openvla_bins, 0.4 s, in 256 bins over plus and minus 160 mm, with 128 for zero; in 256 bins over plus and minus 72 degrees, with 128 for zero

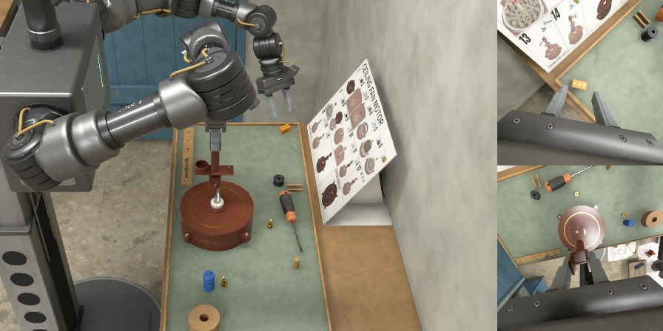R -80 -59 1507, -5 73 69, 3 69 -72, 31. L 103 -169 1958, 22 91 36, -81 37 -45, 46. Base. Camera 1294, 4 -73 -69

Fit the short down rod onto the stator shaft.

129 130 126 128 128 128 0 128 128 128 128 128 128 107 128 128 128
